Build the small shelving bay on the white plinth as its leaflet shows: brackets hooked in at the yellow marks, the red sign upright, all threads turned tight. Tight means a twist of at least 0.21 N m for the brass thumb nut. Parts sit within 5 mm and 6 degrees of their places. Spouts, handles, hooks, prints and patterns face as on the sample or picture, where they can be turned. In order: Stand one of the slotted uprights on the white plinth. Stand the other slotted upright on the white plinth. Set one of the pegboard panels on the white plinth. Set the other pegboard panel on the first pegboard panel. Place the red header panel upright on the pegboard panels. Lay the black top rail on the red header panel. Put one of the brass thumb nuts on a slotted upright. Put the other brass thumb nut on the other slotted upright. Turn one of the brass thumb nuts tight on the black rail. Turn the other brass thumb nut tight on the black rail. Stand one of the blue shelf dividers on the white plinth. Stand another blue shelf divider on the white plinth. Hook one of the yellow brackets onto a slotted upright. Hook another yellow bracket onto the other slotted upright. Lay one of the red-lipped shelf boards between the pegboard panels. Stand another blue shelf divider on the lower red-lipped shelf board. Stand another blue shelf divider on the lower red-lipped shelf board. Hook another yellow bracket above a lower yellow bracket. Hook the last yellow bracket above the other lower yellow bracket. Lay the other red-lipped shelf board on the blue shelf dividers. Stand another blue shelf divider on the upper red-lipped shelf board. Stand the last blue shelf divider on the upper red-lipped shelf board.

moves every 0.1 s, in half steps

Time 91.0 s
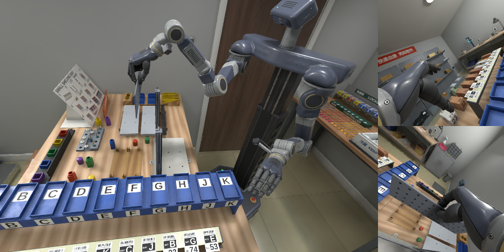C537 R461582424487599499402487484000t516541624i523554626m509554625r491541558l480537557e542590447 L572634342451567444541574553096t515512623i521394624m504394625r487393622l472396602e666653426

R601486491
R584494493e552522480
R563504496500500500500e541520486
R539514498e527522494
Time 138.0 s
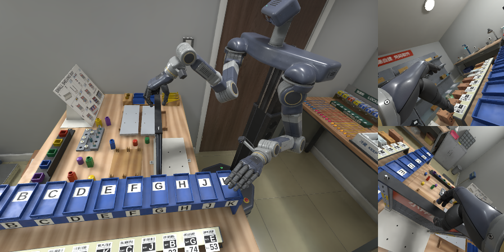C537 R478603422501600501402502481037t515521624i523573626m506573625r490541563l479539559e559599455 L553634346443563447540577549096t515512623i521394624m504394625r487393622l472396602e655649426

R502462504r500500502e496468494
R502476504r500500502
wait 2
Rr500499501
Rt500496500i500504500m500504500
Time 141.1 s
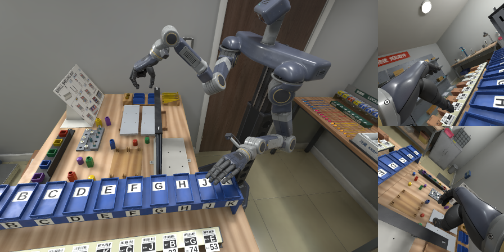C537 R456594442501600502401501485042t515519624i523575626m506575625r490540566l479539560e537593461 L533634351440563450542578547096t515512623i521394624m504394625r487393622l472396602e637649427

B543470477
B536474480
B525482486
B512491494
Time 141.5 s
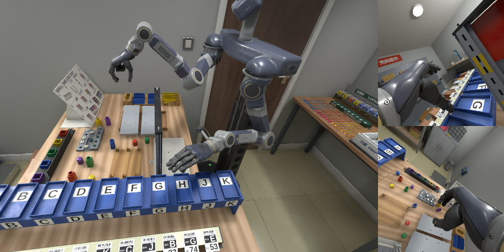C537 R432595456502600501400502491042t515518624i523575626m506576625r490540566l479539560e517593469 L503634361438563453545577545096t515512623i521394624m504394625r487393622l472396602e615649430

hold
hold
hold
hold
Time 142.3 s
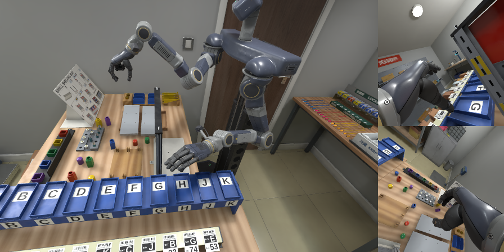C537 R432595456502600501400502491042t515518624i523575626m506576625r490540566l479539560e515593469 L504634361438563453545577545096t515512623i521394624m504394625r487393622l472396602e613649430

hold
hold
E512494
E538482
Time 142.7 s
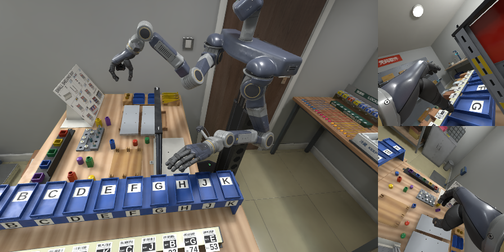C537 R433595455501600501400502491042t515518624i523575626m506576625r490540566l479539560e515593469 L504634361438563453545577545096t515512623i521394624m504394625r487393622l472396602e613649430

E568468
E585460
E581462
E556474
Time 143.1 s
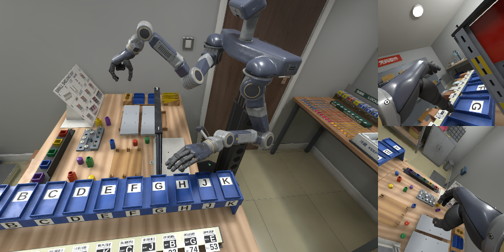C537 R433595455502600501400502491042t515518624i523575626m506576625r490540566l479539560e516593469 L504634361438563453545577545096t515512623i521394624m504394625r487393622l472396602e613649430

hold
hold
hold
hold
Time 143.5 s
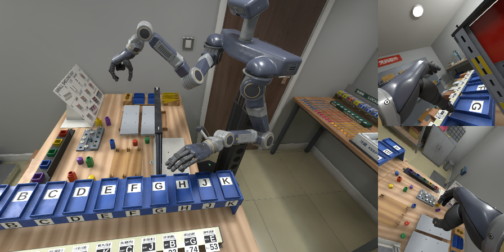C537 R433595455502600501400502491042t515518624i523575626m506576625r490540566l479539560e515593469 L504634361438563453545577545096t515512623i521394624m504394625r487393622l472396602e613649430

hold
hold
R496510520500498500500
R491522539498496499500
R483536560498494501500
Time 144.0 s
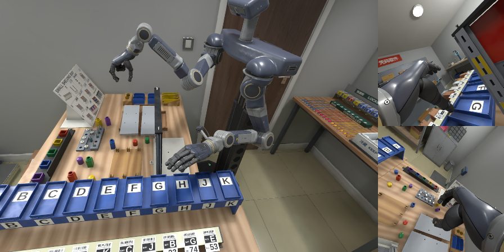C537 R431598460502600501401502489042t515518624i523575626m506576625r490540566l479539560e515595470 L504634360438563453545577545096t515512623i521394624m504394625r487393622l472396602e613649430

R476546574498492501500
R473554584498490499500
R473556586500490500500e477532522
R471556585500490500500e476528524
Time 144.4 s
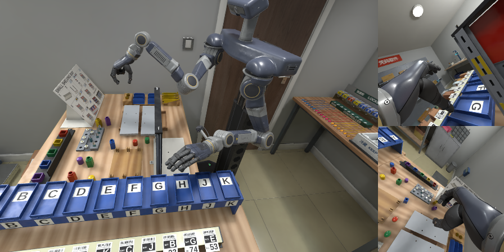C537 R425610478501600500402501482042t515518624i523575626m506576625r490540566l479539560e511603474 L504634361438563453545577545096t515512623i521394624m504394625r487393622l472396602e613649430

R471554585500490500500e471524527
R470554587498490501500
R470556587498492501500
R470556587500492500500
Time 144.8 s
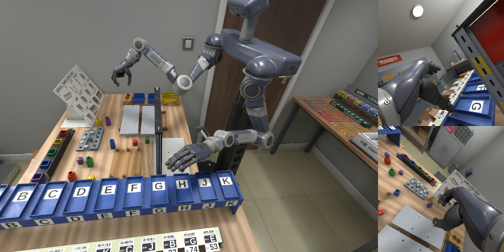C537 R418622496501600499403501475042t515518624i523575626m506576625r490540566l479539560e504609481 L504634361438563453545577545096t515512623i521394624m504394625r487393622l472396602e613649430

R471556585500490500500
R473556586500490500500
R473556586499492502500e467514542
R473556584499492502500e466512544
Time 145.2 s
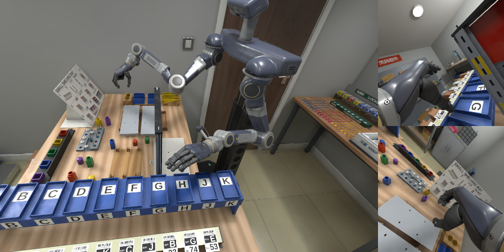C537 R412635515501600499405501468042t515518624i523575626m506576625r490540566l479539560e496613490 L504634361438563453545577545096t515512623i521394624m504394625r487393622l472396602e613649430

R475558584499490502500e466512551
R477558587500490500500
R475556586500492500500
R477558585499492502500
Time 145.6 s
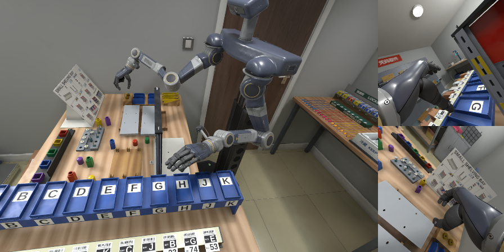C537 R406648533502600499408501461042t515518624i523575626m506576625r490540566l479539560e489615503 L504634361438563453545577545096t515512623i521394624m504394625r487393622l472396602e613649430

R480558584499492502500
R480558584501494502500
R480558584501494502500e474498569
R482560584501492502500e474494574
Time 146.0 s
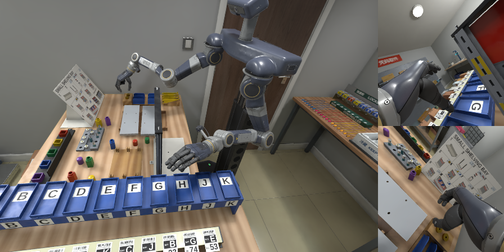C537 R401661552501600499410500456042t515518624i523575626m506576625r490540566l479539560e483616518 L504634361438563453545577545096t515512623i521394624m504394625r487393622l472396602e613649430

R484558585501492502500
R485554579500494500500
R486548569500496500500
R493540546501496502500
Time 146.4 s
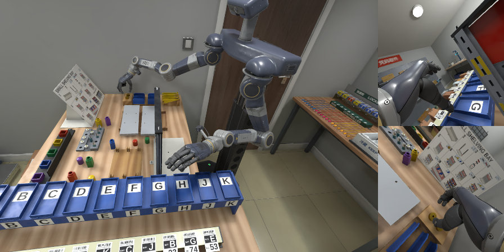C537 R397673568501600500412501452042t515518624i523575626m506576625r490540566l479539560e479615537 L504634361438563453545577544096t515512623i521394624m504394625r487393622l472396602e613649430

R497530524
R500516508
hold
hold
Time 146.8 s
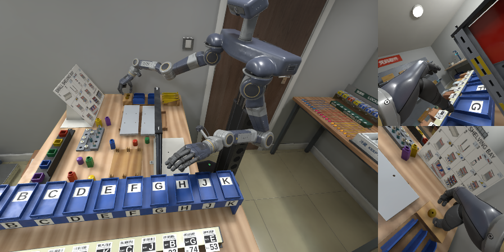C537 R397676570500600500413500451042t515518624i523575626m506576625r490540566l479539560e479615542 L504634361438563453545577545096t515512623i521394624m504394625r487393622l472396602e613649430

hold
hold
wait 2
R503498497
hold
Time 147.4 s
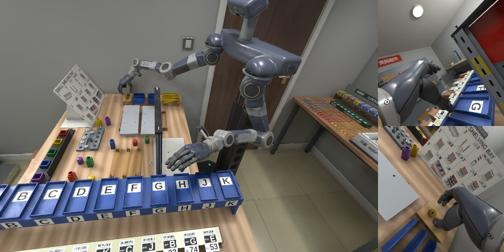C537 R397676570500600500413500451042t515518624i523575626m506576625r490540566l479539560e479615541 L504634361438563453545577545096t515512623i521394624m504394625r487393622l472396602e613649430

R503498497
hold
hold
R504514501
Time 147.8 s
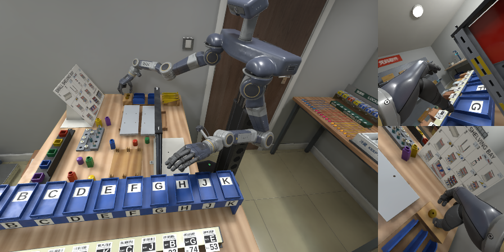C537 R397677569500600500413500451042t515518624i523575626m506576625r490540566l479539560e479615541 L504634361438563453545577545096t515512623i521394624m504394625r487393622l472396602e613649430

R504530501
R504534499
R502528501
R502526499
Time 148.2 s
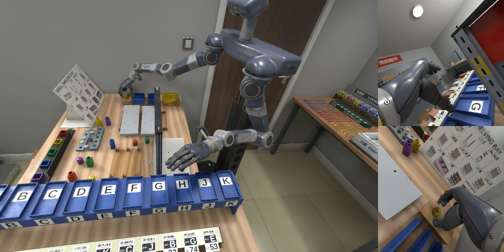C537 R397684569500600500413500451042t515518624i523575626m506576625r490540566l479539560e480616543 L504634361438563453545577544096t515512623i521394624m504394625r487393622l472396602e613649430

R502524499
R502514499
hold
hold
Rt500505500i500494500m500495500
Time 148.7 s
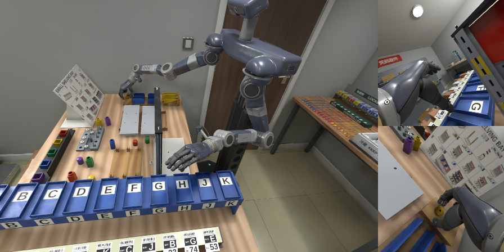C537 R397687569500600500413500451042t515518624i523575626m506576625r490540566l479539560e481617545 L504634361438563453545577545096t515512623i521394624m504394625r487393622l472396602e613649430

hold
Rt500505500i500494500m500495500
Rt500504500i500494500m500495500
Rt500504500i500494500m500495500
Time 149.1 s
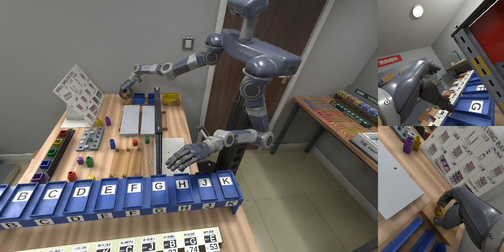C537 R397687569500600500413500451031t515523625i523569626m506570625r490540566l479539560e481617545 L504634361438563453545577545096t515512623i521394624m504394625r487393622l472396602e613649430

Rt500504500i500494500m500495500
Rt500505500i500494500m500495500
Rt500505500i500494500m500495500
Rt500501500i500499500m500495500
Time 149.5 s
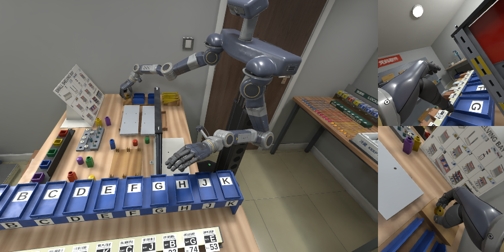C537 R397687569500600500413500452022t515526625i524563626m506564626r490540566l479539560e481617545 L504634361438563453545577545096t515512623i521394624m504394625r487393622l472396602e613649430

Rt500506498i500496498m500498499r500500499
Rt501515496i499493497m500496497r500500497l500500498
Rt502522493i498490496m500493496l501500497
Rt502522493i498490497m500492496r500500497
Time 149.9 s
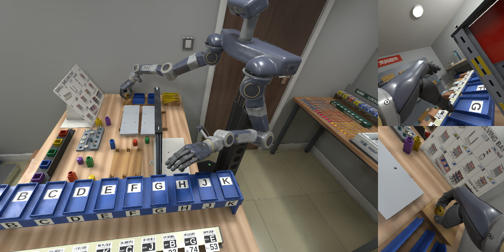C537 R397687569500600500413500451020t515528624i524562625m506563625r490540564l479539557e481617545 L504634361438563453545577545096t515512623i521394624m504394625r487393622l472396602e613649430

Ri498489497m500491497r500500497l501501497
Rt502520494r500500497
Rr500500497l500500498
Rr500500497l500500498
hold
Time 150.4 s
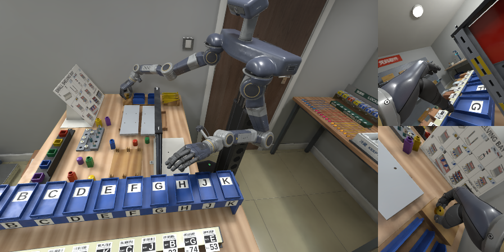C537 R397687569500600500413500451020t515528624i524562626m506563625r490540559l479540554e481617545 L504634361438563453545577545096t515512623i521394624m504394625r487393622l472396602e613649430

Rr500501497l500501498
Ri499491497l501499502
hold
hold
Ri498491497l501499502
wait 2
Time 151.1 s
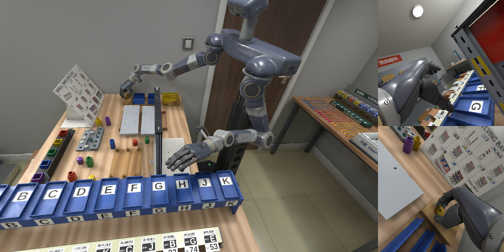C537 R397687569500600500413500451019t515528624i524562626m506563625r491540558l480538556e481617545 L504634361438563453545577545096t515512623i521394624m504394625r487393622l472396602e613649430

hold
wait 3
R502484501
R503470497
R507454483
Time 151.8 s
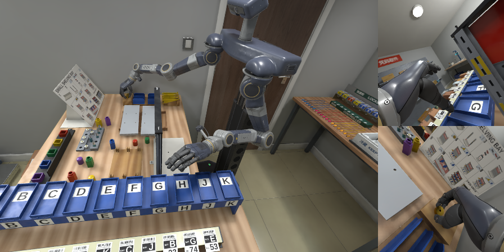C537 R397684569500600500413500452020t515528624i524562626m506563625r491540558l480538556e481617543 L504634361438563453545577544096t515512623i521394624m504394625r487393622l472396602e613649430

R514446465e498502437
R524446438
R530448417
R531450407
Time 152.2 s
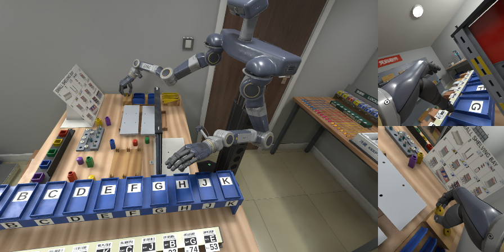C537 R401673557499600500413500451020t515528624i524562626m506563625r491540558l480538556e483620526 L504634361438563453545577545096t515512623i521394624m504394625r487393622l472396602e613649430

R533450410e529510415
R532448411e529504421
R534448412e531502428
R534446412e534500435
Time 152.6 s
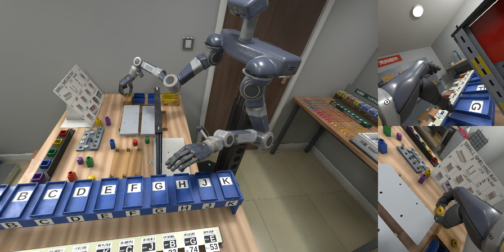C537 R408662537499600500413500452020t515528624i524562626m506563625r491540558l480538556e490622508 L504634361438563453545577545096t515512623i521394624m504394625r487393622l472396602e613649430

R533444414e534496439
R533444416e535494444
R533444414e536492448
R533444414e535490450
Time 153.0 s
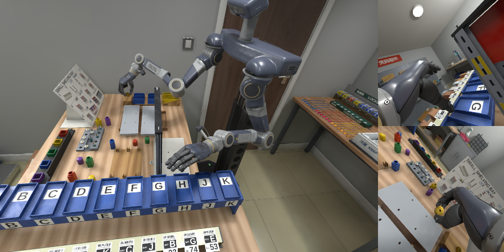C537 R415650518499600500413500452019t515528624i524562626m506563625r491540558l480538556e498621495 L504634361438563453545577545096t515512623i521394624m504394625r487393622l472396602e613649430

R535444416e535488452
R535444416e536486454
R535444416e537484459
R537446417e536484461
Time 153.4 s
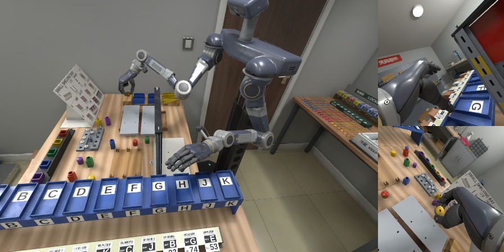C537 R423638499500600500413500452019t515528624i524562626m506563625r491540558l480538556e507618485 L504634361438563453545577545096t515512623i521394624m504394625r487393622l472396602e613649430

R537446417e536482463
R537446415e538480463
R539446416
R539448418
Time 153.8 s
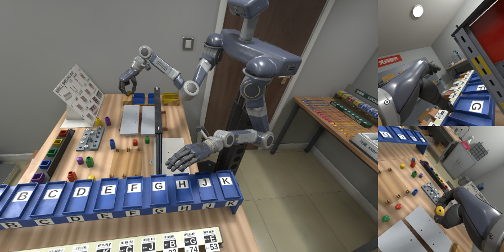C537 R431626480500600500412500452019t515528624i524562626m506563625r491540558l480538556e515614477 L504634361438563453545577545096t515512623i521394624m504394625r487393622l472396602e613649430

R541448418
R541450416
R542450414499500502500e537474473
R544452415e539472474
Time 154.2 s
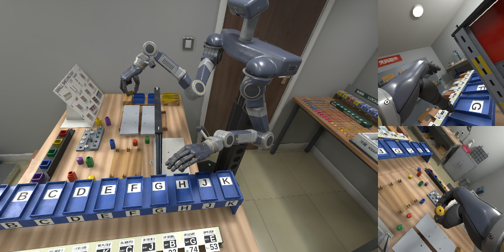C537 R439616461499600500412500452019t515528624i524562626m506563625r491540558l480538556e523609471 L504634361438563453545577545096t515512623i521394624m504394625r487393622l472396602e613649430

R546454415e533472478
R546458415e530474482
R546460415e528472483
R547462416e527472485
